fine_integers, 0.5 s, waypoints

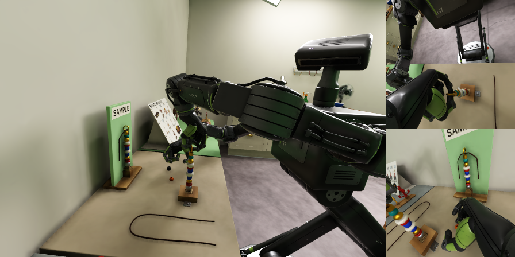R 509 -69 76, -8 77 -64, 99 10 0, 25, tips 16 19 107, 16 75 108, 6 44 74, -10 40 66, -22 39 60. L 466 25 173, 23 15 -96, 81 52 28, 0, tips 17 -40 106, 21 -49 106, 6 -44 64, -10 -41 58, -22 -41 52. Base. Camera 494 584 408, -6 -96 -26, -100 4 6
50916,-6906,7619,-15935,-17692,-7568,2485,1589,1919,10660,1631,7457,10763,599,4351,7413,-1013,4049,6596,-2175,3924,5967,46574,2510,17293,14234,26215,3675,0,1726,-3965,10552,2137,-4924,10636,609,-4403,6443,-962,-4130,5777,-2157,-4078,5216,0,0,0

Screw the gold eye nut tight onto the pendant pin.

50907,-6912,7594,-15932,-17696,-7570,2503,1583,1927,10660,1636,7541,10770,624,4378,7378,-1014,4049,6608,-2151,3926,5971,46528,2423,17498,20921,20576,2916,0,1755,-3423,10656,1907,-5798,10765,622,-4431,6887,-939,-3993,6410,-2080,-3884,5477,0,14,3
